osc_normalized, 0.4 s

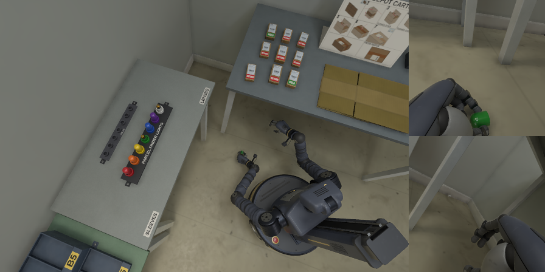R 548 -231 368, 38 3 -93, 92 8 38, 37, tips 15 21 124, 23 73 125, 7 73 125, -9 40 66, -21 39 59. L 558 -30 19, 52 -48 -71, -68 -73 0, 12, tips 15 -26 124, 16 -62 125, 7 -44 64, -10 -41 57, -22 -41 51. Base. Camera 325 504 1777, 29 -18 -94, -52 -86 0

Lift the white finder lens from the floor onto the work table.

[0.000, 0.000, 0.000, 0.000, 0.000, 0.000, 0.23, 0.000, 0.000, 0.000, 0.000, 0.000, 0.000, 0.000, 0.000, 0.000, 0.000, 0.000, 0.000, 0.000, 0.000, 0.000, 0.000, 0.001, 0.105, 0.000, 0.000, 0.000, 1.00, 0.000, 0.000, 0.000, 0.000, 0.000, 0.000, 0.000, -0.006, -0.002, -0.002, -0.011, -0.007, 0.000, 0.000, 0.000, 0.000, 0.000, 0.000]
